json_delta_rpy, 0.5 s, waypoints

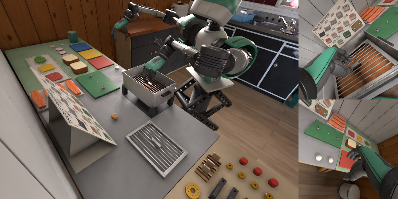R 489 -406 214, -1 0 -100, 98 19 -1, 59, tips 15 9 124, 21 82 125, 4 83 125, -13 85 121, -28 85 109. L 414 36 152, 7 1 -100, -95 -30 -7, 15, tips 14 -33 124, 23 -64 124, 6 -62 126, -10 -43 56, -22 -42 51. Base. Camera 670 735 638, -27 -71 -65, -95 30 7

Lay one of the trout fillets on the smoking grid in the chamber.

{"right": {"position": {"x": 12.5, "y": -36.9, "z": -109.1}, "rotation": {"roll": 1.3, "pitch": -0.1, "yaw": -26.7}, "grip": 0.56, "thumb": {"thumb_x": 0.2, "thumb_y": 3.1, "thumb_z": -0.2}, "index": {"index_x": 0.0, "index_y": -0.9, "index_z": -0.2}, "middle": {"middle_x": 0.0, "middle_y": -1.6, "middle_z": -0.5}, "ring": {"ring_x": 0.0, "ring_y": -2.8, "ring_z": 0.0}, "little": {"little_x": 0.0, "little_y": -0.9, "little_z": 0.2}}, "left": {"position": {"x": 17.1, "y": 95.1, "z": 44.0}, "rotation": {"roll": 0.0, "pitch": 1.5, "yaw": -8.7}, "grip": 0.24, "thumb": {"thumb_x": 0.9, "thumb_y": 4.9, "thumb_z": 1.0}, "index": {"index_x": 0.0, "index_y": -1.7, "index_z": 1.0}, "middle": {"middle_x": 0.0, "middle_y": -5.5, "middle_z": -1.0}, "ring": {"ring_x": 0.2, "ring_y": 2.0, "ring_z": 8.1}, "little": {"little_x": 0.7, "little_y": 2.4, "little_z": 5.6}}, "base": {"forward": 0.1, "left": -0.1, "turn_left": 0.0}}
